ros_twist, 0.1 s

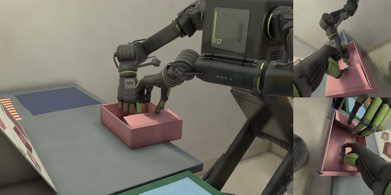R 424 -93 20, -6 -12 -99, 40 91 -13, 0, tips 33 78 95, 29 110 122, 5 41 64, -10 37 58, -22 37 55. L 418 13 98, 2 -28 -96, -7 96 -28, 42, tips 15 -20 124, 21 -77 125, 4 -77 125, -12 -78 121, -27 -80 110. Base. Camera 981 828 438, -53 -79 -31, -84 54 3

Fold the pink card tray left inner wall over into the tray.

right_twist: {linear: {x: 0.000, y: -0.003, z: 0.000}, angular: {x: 0.00, y: 0.00, z: 0.00}}
right_gripper: {position: 0.000}
right_thumb: {thumb_x: 0.000, thumb_y: 0.000, thumb_z: 0.000}
right_index: {index_x: 0.000, index_y: 0.000, index_z: 0.000}
right_middle: {middle_x: 0.000, middle_y: 0.000, middle_z: 0.000}
right_ring: {ring_x: 0.000, ring_y: 0.000, ring_z: 0.000}
right_little: {little_x: 0.000, little_y: 0.000, little_z: 0.000}
left_twist: {linear: {x: 0.008, y: 0.026, z: 0.031}, angular: {x: -0.10, y: -0.02, z: -0.01}}
left_gripper: {position: 0.045}
left_thumb: {thumb_x: -0.003, thumb_y: 0.014, thumb_z: 0.009}
left_index: {index_x: 0.000, index_y: 0.000, index_z: 0.000}
left_middle: {middle_x: 0.000, middle_y: 0.000, middle_z: 0.000}
left_ring: {ring_x: 0.000, ring_y: 0.000, ring_z: 0.000}
left_little: {little_x: 0.000, little_y: 0.000, little_z: 0.000}
cmd_vel: {linear: {x: 0.000, y: 0.000}, angular: {z: 0.00}}
